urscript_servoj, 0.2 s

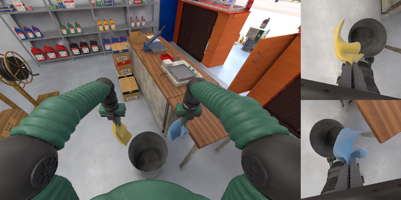R joints -5 11 -2 104 0 65 3, 449 -171 1040, -1 0 -100, 0 -100 0, 3. L joints -4 11 0 105 0 64 3, 449 179 1039, 0 -1 -100, 0 -100 1, 3. Torso joints 604. Base. Head 0 47. Camera 112 7 1591, 68 0 -73, 0 -100 0
servoj([-0.0884, 0.1909, -0.0357, 1.8216, 0.0074, 1.1326, 0.0503]) # right
rq_move(248) # right
servoj([-0.0620, 0.1844, -0.0081, 1.8289, 0.0086, 1.1239, 0.0551]) # left
rq_move(248) # left
set_torso([0.604])
set_base([0.000, 0.000, 0.0000])
set_head([0.0015, 0.8215])

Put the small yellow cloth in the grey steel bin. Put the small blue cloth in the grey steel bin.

servoj([-0.0825, 0.1890, -0.0384, 1.8248, 0.0109, 1.1308, 0.0409]) # right
rq_move(243) # right
servoj([-0.0681, 0.1820, -0.0055, 1.8296, 0.0046, 1.1247, 0.0655]) # left
rq_move(242) # left
set_base([0.003, 0.022, -0.0152])
